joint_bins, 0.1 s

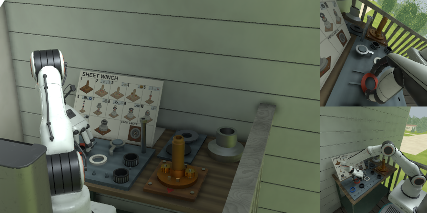R joints -35 45 80 -52 98 126, 580 243 43, 11 3 -99, -35 -93 -6, 60, tips 21 26 177, 34 107 178, 9 107 178, -14 57 94, -30 55 85. Torso joints 500. Base. Camera -803 -580 952, 86 29 -42, 32 -95 1

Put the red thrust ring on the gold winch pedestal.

128 128 128 128 128 128 106 128 130 128 129 128 128 128 128 128 128 128 128 128 128 128 128 128 128 128
